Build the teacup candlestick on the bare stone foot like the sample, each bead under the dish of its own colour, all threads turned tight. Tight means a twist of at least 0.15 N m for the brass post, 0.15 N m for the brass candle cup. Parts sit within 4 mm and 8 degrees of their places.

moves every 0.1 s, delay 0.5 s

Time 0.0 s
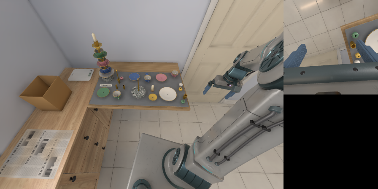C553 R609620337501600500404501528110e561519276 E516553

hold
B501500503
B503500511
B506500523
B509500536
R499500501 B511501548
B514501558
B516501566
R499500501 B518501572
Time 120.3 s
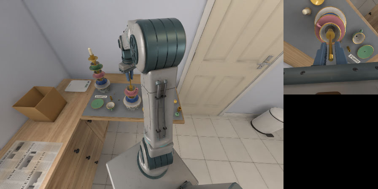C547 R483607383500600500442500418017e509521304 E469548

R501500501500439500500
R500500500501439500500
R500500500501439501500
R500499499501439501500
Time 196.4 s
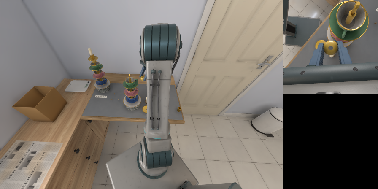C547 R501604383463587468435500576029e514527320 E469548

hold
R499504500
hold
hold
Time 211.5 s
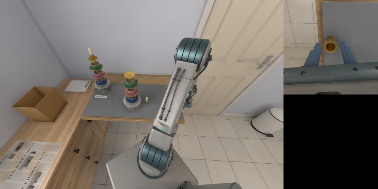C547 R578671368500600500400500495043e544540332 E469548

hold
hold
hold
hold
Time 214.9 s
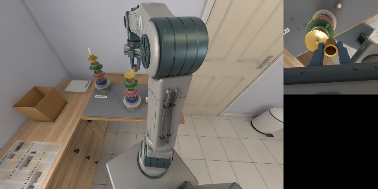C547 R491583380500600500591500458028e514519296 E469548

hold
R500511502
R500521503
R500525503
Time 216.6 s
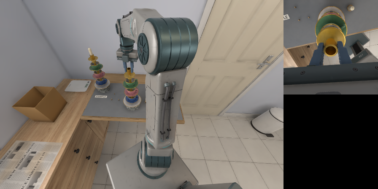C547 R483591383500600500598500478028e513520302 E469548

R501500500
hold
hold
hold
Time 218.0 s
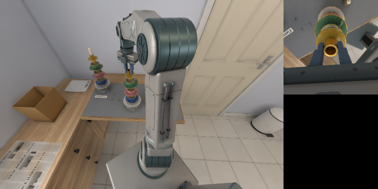C547 R483593382500600500581500442028e513520302 E469548

R501500498498561500500
R501500498498561500500
R500500498498561500500
R500500498498562500500
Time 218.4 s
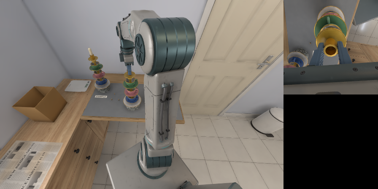C547 R483593383500600501511501401028e512520301 E469548

R500500498497562500500
R500500498498561501500
R500500498498561501500
R500500498498561501500
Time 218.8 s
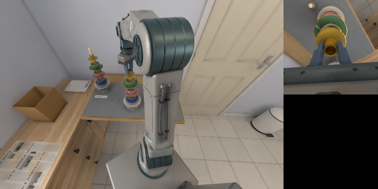C547 R483593382500600502433501426028e511520300 E469548

R500500498498562501500
R499500498499561501500
R499500498499561501500
R499500499499561501500
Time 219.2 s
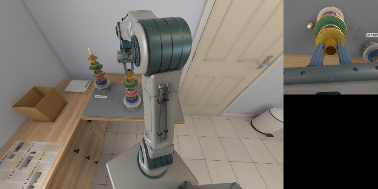C547 R483594382501600501400500501028e510520300 E469548

R499500499499562500500
R499500499499562500500
R499500499499561501500
R499500499499561500500
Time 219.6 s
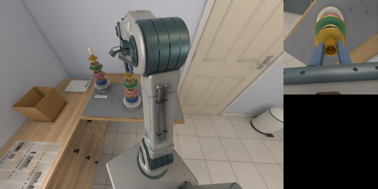C547 R483594382501600501435500576028e509520300 E469548

R499500499499561500500
R500500499499558500500
R500500499499538500500
R500500499499516501500
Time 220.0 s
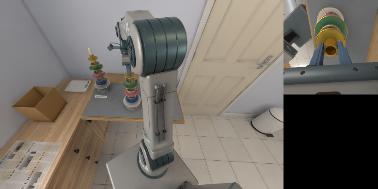C547 R483594383501600501514499599028e508520300 E469548

hold
hold
R499500500499475501510
R499500500499450501500
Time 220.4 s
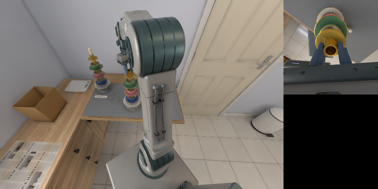C547 R483594382501600501581499559028e507520300 E469548

R500500500500436501500
R501500500501436501500
R500500500501436500500
R500500501500436500500e505500503
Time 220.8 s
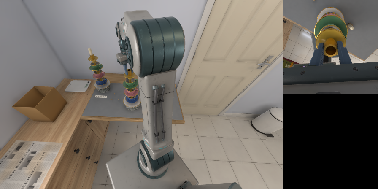C547 R483594382501600501583499555030e507520300 E469548

R499500501500435500500
R501500500500435501500
R500500499501435501500
R499500500501436500500
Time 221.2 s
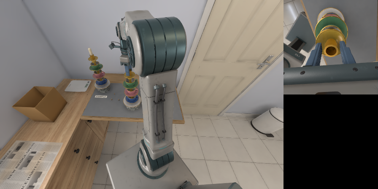C547 R483594382500600501513499599038e508520300 E469548

R499500500501435500500
R500500500500435500500
R500499500500435500500
R500499500500436500500
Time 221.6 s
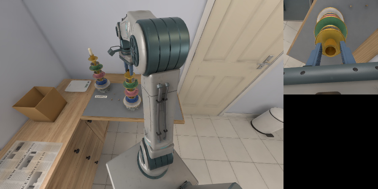C547 R483594383500600500431500573038e509520301 E469548

R500500500500436501500
R501500500501435501500
R500500500501435501500
R500500499501435500500
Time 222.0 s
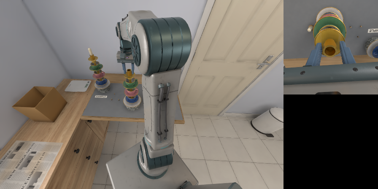C547 R483594383500600500400500492038e510520301 E469548

R500500499501435500500
R501500500501436500500
R500500500501436500500
R500500500500435500500
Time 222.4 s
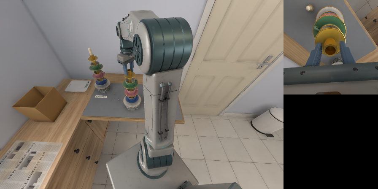C547 R483594383499600500444500417038e511520301 E469548

R500500500500435501500
R500500500500435501500
R500500500501436501500
R500500500501440501480
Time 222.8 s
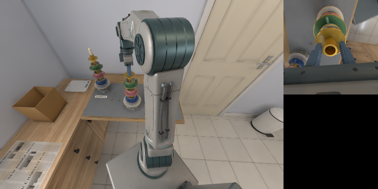C547 R483594382500600500528500404038e511520301 E469548

R500500500501461500500
R501500500500487500500
R499500501500520500500
R499500501500544500500
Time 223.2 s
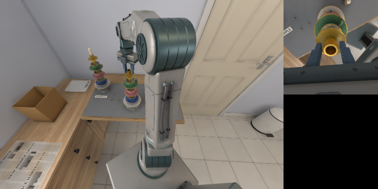C547 R483594382500600499593500462038e512521302 E469548

R499500501500558499500
R500500501499561499500
R500500500499561499500
R500500500499561499500
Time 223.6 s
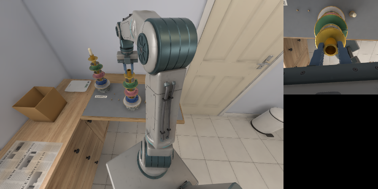C547 R483594382500600499600500504028e513520302 E469548

R500500500499561499500
R500500500498561499500
R501500500498561500500
R501500499498561500500
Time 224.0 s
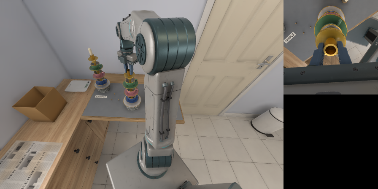C547 R483594383500600500574500433028e512520302 E469548

R501500499498561500500
R500500499498561500500
R500500499498561500500
R500500498498561500500
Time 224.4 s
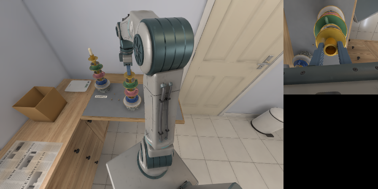C547 R483594383500600501500501400028e511520301 E469548

R500500498498561500500
R500500498498561501500
R500500498498561501500
R499500498498560501500e502501502
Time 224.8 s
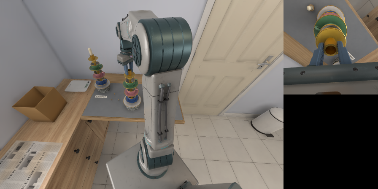C547 R483594383500600501425501434028e510520300 E469548

R499500498498560501500
R499500498499561501500
R498500498499561501500
R498500498499561501500
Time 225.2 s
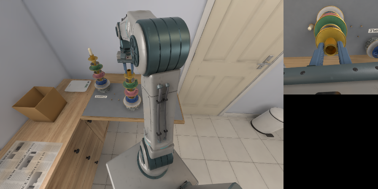C547 R483594383500600501401500511028e509520300 E469548

R498500499499561500500
R498500499499561500500
R498500499499560501500
R498500499499560501500
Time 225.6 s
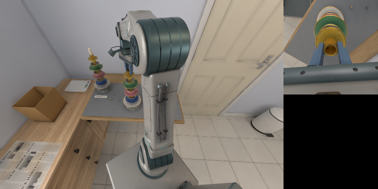C547 R483594383501600501442500581028e509520300 E469548

R498500500499561500500
R498500500499557500500
R498500500499538500500
hold
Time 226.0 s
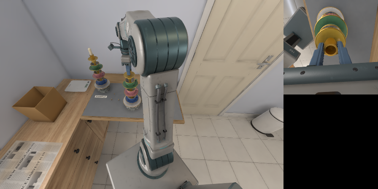C547 R483594383501600501522499598028e508520300 E469548

hold
hold
R499500500500476501510
R499500500500453501500
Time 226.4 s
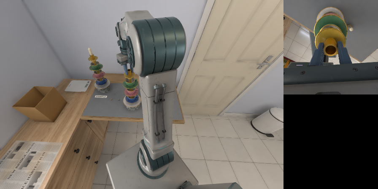C547 R483594382501600501585499553028e507520300 E469548

R499500501500440501500
R500500501500439500500
R501500500500439500500
R500500500500439501500
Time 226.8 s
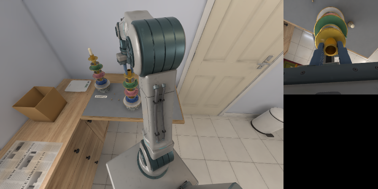C547 R483594382501600500587499549028e507520300 E469548

R500500500500439501500
R500500501500439500500
R500500500501439500500
R500500500500439500500
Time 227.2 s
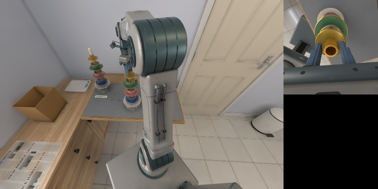C547 R483594383501600501526499597038e508520300 E469548

R500500500500439501500
R500500500500439501500
R500500500501439501500
R500500500501439500500
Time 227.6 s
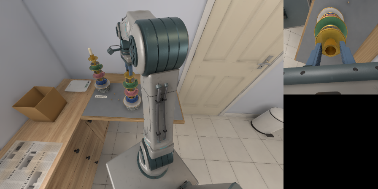C547 R483594383500600501437500577038e509520301 E469548

R500500500501439500500
R499500500500439500500
R500500500500439500500
R500500500501439500500
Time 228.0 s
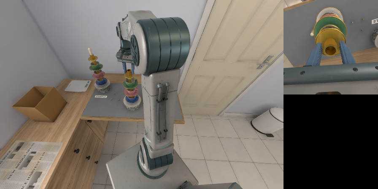C547 R483594383499600500401499515038e509520301 E469548

R500500500501439501500
R500500500501439501500
R500500500500440500500
R500500500501439500500
